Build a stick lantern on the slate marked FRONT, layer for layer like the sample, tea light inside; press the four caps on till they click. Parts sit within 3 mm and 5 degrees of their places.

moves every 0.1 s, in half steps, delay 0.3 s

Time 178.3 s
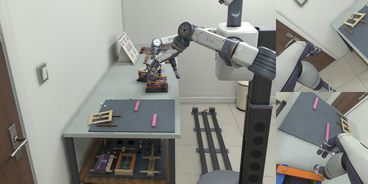C521 R519656721500600500461500408025t515527625i524566626m506566625r490541566l479539559e603596761 L521600545500600500598500480096t515512623i521394624m504394625r487393622l472396602e604573485

R467512442500538500500e475494493
R465516442500538502500
R466520440500540502500
R466524438500540500500
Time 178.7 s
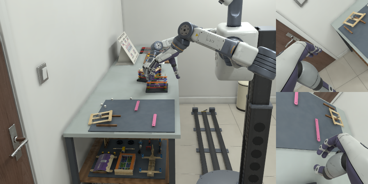C521 R512658709500600500438500421025t515527625i524566626m506566625r490541566l479539559e600596760 L521600545500600500598500480096t515512623i521394624m504394625r487393622l472396602e604573485

R465524435500540500500
R464524437500540500500
R465524442498540500500
R467524444500540500500
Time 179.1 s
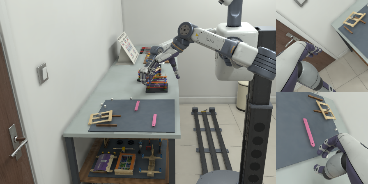C521 R505662697500600501419500441025t515527625i524566626m506566625r490541566l479539559e592597757 L521600545500600500598500480096t515512623i521394624m504394625r487393622l472396602e604573485

R467524444500540500500
R467522442500540502500
R467524442500540502500
R467524444500540500500e447530442
